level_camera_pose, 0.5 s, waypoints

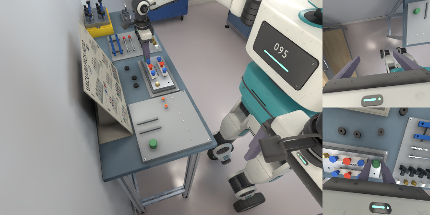R -101 614 828, 0 100 0, -30 0 95, 36. L 204 404 114, 0 100 0, -30 0 95, 128. Base. Camera 653, -3 78 62, 100 4 0
R475654457500600500470500595036 L551601278500600500470500595128 B500500500

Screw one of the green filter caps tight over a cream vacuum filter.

R475654457500600500472500596021 L551601279
